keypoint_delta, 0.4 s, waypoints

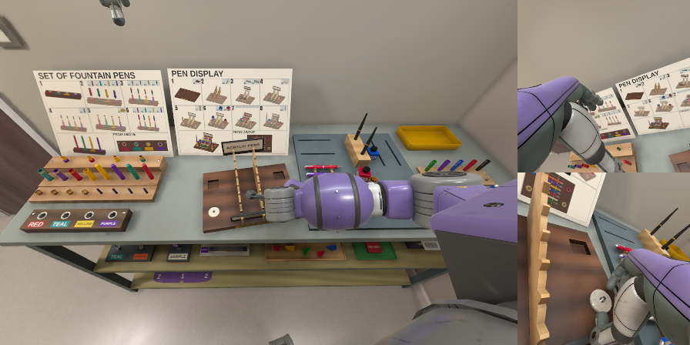R 96 572 354, 4 99 10, 51 -11 85, 22, tips 15 21 106, 17 73 107, 6 44 69, -10 41 61. L -225 85 420, 0 100 0, 36 0 -93, 96, tips 15 12 123, 21 -106 124, 4 -106 125, -13 -107 122. Base. Head -21 50. Camera 589, 0 77 64, 100 0 0

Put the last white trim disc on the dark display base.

R500494500497500493504498506t501493501i500502500m500500505r500500504 L500500500500501500500500500 E500500
